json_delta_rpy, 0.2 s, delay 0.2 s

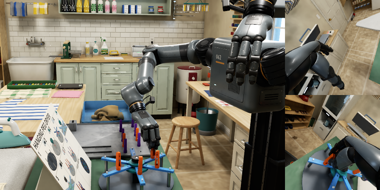R 402 -55 125, -8 13 -99, -12 98 14, 4, tips 16 38 123, 25 63 126, 6 53 123, -14 43 56. L 363 397 480, -1 0 -100, -73 -69 0, 96, tips 17 13 122, 29 -106 123, 6 -107 125, -18 -107 121. Base. Camera 808 1005 605, -32 -92 -24, -95 32 2

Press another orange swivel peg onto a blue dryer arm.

{"right": {"position": {"x": 5.2, "y": -5.9, "z": 18.0}, "rotation": {"roll": -0.3, "pitch": -0.1, "yaw": -4.2}, "grip": 0.27, "thumb": {"thumb_x": 0.1, "thumb_y": -5.8, "thumb_z": 1.0}, "index": {"index_x": 0.5, "index_y": 3.4, "index_z": -0.5}, "middle": {"middle_x": 0.0, "middle_y": 6.7, "middle_z": 1.6}, "ring": {"ring_x": 0.0, "ring_y": -2.2, "ring_z": 4.9}}}
